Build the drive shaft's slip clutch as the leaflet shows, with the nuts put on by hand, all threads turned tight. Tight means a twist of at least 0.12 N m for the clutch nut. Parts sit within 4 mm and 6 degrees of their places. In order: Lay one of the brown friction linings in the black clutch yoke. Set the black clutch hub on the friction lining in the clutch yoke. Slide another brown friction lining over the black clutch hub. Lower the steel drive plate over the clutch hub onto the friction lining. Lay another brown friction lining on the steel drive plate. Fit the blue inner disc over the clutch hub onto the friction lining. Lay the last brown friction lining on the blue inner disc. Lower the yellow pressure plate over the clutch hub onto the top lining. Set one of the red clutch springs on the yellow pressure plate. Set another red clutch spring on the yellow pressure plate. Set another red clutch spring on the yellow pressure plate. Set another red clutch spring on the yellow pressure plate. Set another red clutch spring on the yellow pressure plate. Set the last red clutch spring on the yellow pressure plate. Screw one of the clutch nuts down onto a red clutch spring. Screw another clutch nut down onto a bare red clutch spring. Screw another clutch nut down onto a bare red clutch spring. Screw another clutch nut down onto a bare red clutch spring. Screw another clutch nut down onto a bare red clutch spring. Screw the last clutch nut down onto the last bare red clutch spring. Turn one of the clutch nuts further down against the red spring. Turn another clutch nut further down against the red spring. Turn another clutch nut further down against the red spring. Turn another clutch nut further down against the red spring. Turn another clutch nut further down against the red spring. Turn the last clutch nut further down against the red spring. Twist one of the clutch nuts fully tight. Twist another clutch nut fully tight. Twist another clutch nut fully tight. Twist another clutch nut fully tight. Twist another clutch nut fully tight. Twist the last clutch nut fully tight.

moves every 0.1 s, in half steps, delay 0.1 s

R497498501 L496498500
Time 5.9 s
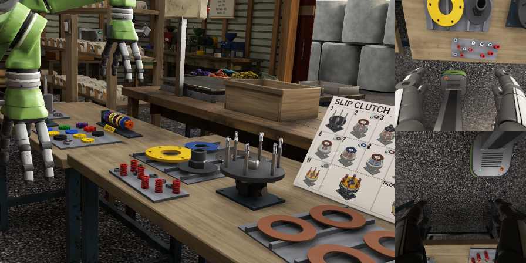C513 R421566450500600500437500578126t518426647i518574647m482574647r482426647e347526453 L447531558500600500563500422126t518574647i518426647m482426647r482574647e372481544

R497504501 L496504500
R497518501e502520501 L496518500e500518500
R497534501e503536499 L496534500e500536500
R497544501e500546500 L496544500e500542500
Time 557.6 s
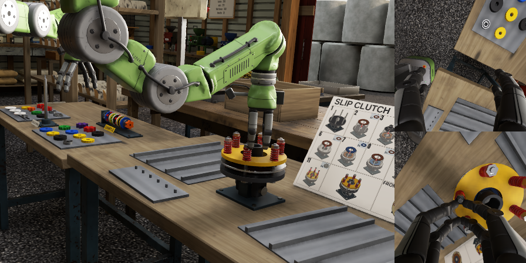C513 R541565514501600501509499600006t518490644i518512646m482505645r482496645e480527471 L392553646500600500546500589126t519574647i518426647m482426646r482574647e377497569

Rt501523487i498461474m500465475r500535474
R487498502t500510496i499482492m500483492r500517492
R485500503499496502500t500499500i500501500m500501500r500499500
R483500502t500499500m500502500r500498500
R485502503499494502500t500499499i500502500m500503499r500497499
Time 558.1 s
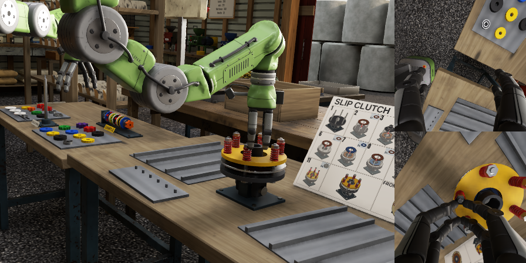C513 R540565514501600500508500600010t518488645i518514646m482507646r482494646e480527471 L392553646500600500546500589126t519574647i518426647m482426646r482574647e377497569

R489500503499492502500t500499499i500500499m500503499r500497499
R492498502499492502500t500498499i500502499m500505500r500495500
R496494500500494500500t501494500i500503499m500510501r500489501
R497490501500494500500t501493501i500504500m500510502r500489502
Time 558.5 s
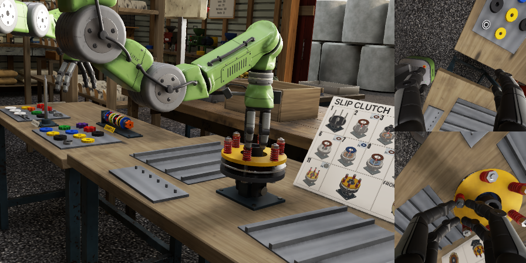C513 R539565515500600500504500600018t518483645i518517646m482511645r482490645e479527472 L392553646500600500546500589126t519574647i518426647m482426646r482574647e377497569

R500476504i500502500
R499464511502502501500t500499501
R494468535502508501500t500502500
R488482565500512500500t500503500
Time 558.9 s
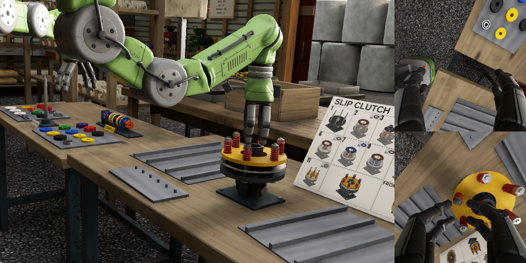C513 R538559517500600500504500600026t519478646i518520646m482519646r482481647e481523474 L392553646500600500546500589126t519574647i518426647m482426646r482574647e377497569

R487492583500514500500
R487498587500514500500
R487504584500514500500
R487512580503514499500
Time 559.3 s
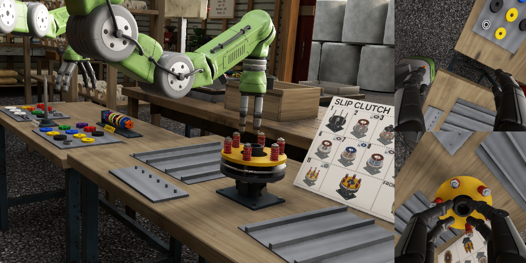C513 R536558535500600499514501599023t519481646i518520646m482519646r482481647e484521485 L392553646500600500546500589126t519574647i518426647m482426646r482574647e377497569

R491526552503510499500
R495536520
R497526501
R498510496
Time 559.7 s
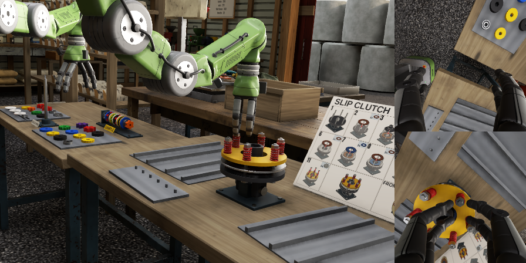C513 R534564545500600499520501598023t519481646i518520646m482520646r482480647e484522489 L392553646500600500546500589126t519574647i518426647m482426646r482574647e377497569

hold
hold
hold
R500498496500502500500t500503500i500497500m500496500r500505500
